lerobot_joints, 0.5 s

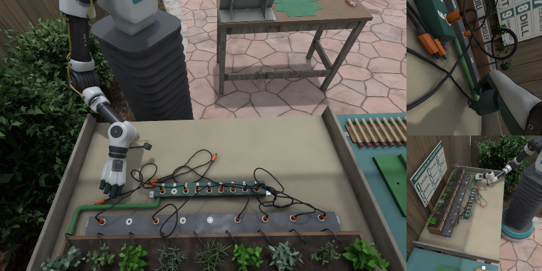R joints -7 28 83 -39 -55 51, 380 -555 25, -8 -61 -79, 83 -48 29, 1, tips 16 35 123, 16 59 124, 6 43 73, -10 40 65, -21 39 59. Torso joints 455. Base. Camera 818 -522 758, -39 41 -83, 77 64 -4
{"j1.pos": -7.3, "j2.pos": 27.5, "j3.pos": 82.5, "j4.pos": -38.6, "j5.pos": -54.8, "j6.pos": 50.6, "grip.pos": 1, "thumb_x.pos": 15.6, "thumb_y.pos": 34.8, "thumb_z.pos": 123.4, "index_x.pos": 15.9, "index_y.pos": 58.6, "index_z.pos": 124.5, "middle_x.pos": 6.1, "middle_y.pos": 43.4, "middle_z.pos": 72.9, "ring_x.pos": -9.9, "ring_y.pos": 40.2, "ring_z.pos": 65.2, "little_x.pos": -21.2, "little_y.pos": 39.2, "little_z.pos": 58.8, "t1.pos": 454.8, "forward.pos": 0.0, "left.pos": 0.0, "turn_left.pos": 0.0}

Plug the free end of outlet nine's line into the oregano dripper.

{"j1.pos": -6.1, "j2.pos": 26.7, "j3.pos": 78.9, "j4.pos": -40.5, "j5.pos": -52.6, "j6.pos": 52.2, "grip.pos": 0, "thumb_x.pos": 15.1, "thumb_y.pos": 35.8, "thumb_z.pos": 124.0, "index_x.pos": 15.9, "index_y.pos": 58.4, "index_z.pos": 125.1, "middle_x.pos": 6.2, "middle_y.pos": 43.4, "middle_z.pos": 74.3, "ring_x.pos": -9.9, "ring_y.pos": 40.2, "ring_z.pos": 65.9, "little_x.pos": -20.8, "little_y.pos": 39.5, "little_z.pos": 58.7, "t1.pos": 454.8, "forward.pos": 0.0, "left.pos": 0.0, "turn_left.pos": 0.0}
